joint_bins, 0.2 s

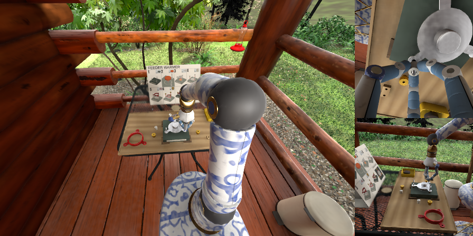R joints -1 12 1 114 -1 53 17, 451 7 821, 1 -1 -100, 97 -26 1, 12, tips 0 -14 146, 12 7 145, -12 7 146. Torso joints 353. Camera 19 137 1378, 67 -12 -73, -18 -98 0

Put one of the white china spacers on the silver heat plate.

128 129 128 130 128 125 128 0 128 128 128 128 128 128 128 128 128 128
